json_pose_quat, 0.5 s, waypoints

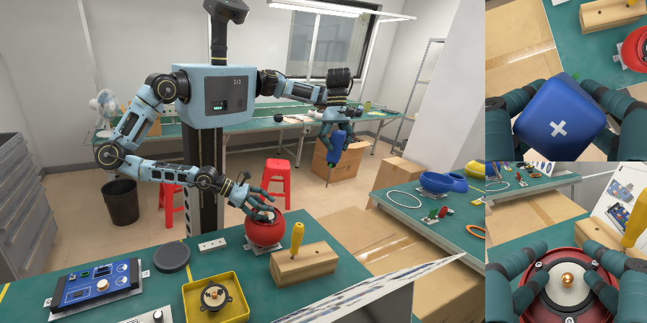R 454 -53 153, 64 66 -39, 72 -70 0, 34, tips 19 -26 132, 19 24 132, -19 27 131, -19 -27 132. L 489 194 331, 26 -12 -96, -50 -86 -3, 30, tips 19 21 129, 19 -25 131, -19 -16 129, -19 12 127. Base. Camera 897 -499 614, -72 54 -43, 58 81 4
{"right": {"position": [0.454, -0.053, 0.153], "rotation": [0.216, -0.768, -0.324, -0.508], "gripper": 0.034, "thumb": [0.019, -0.026, 0.132], "index": [0.019, 0.024, 0.132], "middle": [-0.019, 0.027, 0.131], "ring": [-0.019, -0.027, 0.132]}, "left": {"position": [0.489, 0.194, 0.331], "rotation": [0.022, 0.955, -0.260, 0.140], "gripper": 0.030, "thumb": [0.019, 0.021, 0.129], "index": [0.019, -0.025, 0.131], "middle": [-0.019, -0.016, 0.129], "ring": [-0.019, 0.012, 0.127]}, "base": [0.000, 0.000, 0.000]}

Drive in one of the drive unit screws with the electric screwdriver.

{"right": {"position": [0.458, -0.022, 0.255], "rotation": [0.098, -0.783, -0.127, -0.601], "gripper": 0.112, "thumb": [0.019, -0.066, 0.131], "index": [0.019, 0.066, 0.131], "middle": [-0.019, 0.066, 0.131], "ring": [-0.019, -0.066, 0.131]}, "left": {"position": [0.520, -0.001, 0.334], "rotation": [0.029, 0.947, -0.289, 0.139], "gripper": 0.015, "thumb": [0.018, -0.001, 0.120], "index": [0.021, 0.011, 0.114], "middle": [-0.017, 0.012, 0.113], "ring": [-0.017, -0.011, 0.114]}}
